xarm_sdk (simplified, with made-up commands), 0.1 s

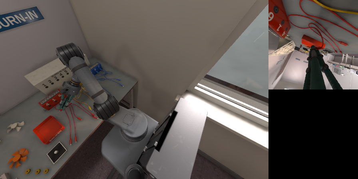R 575 178 90, 6 80 -60, -36 -54 -76, 13. Base. Camera -18 109 727, 33 -47 -82, -82 -58 0
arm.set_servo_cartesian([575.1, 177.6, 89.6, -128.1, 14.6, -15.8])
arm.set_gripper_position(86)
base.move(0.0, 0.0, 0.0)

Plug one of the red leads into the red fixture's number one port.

arm.set_servo_cartesian([593.2, 178.4, 85.1, -127.5, 17.2, -34.2])
arm.set_gripper_position(0)
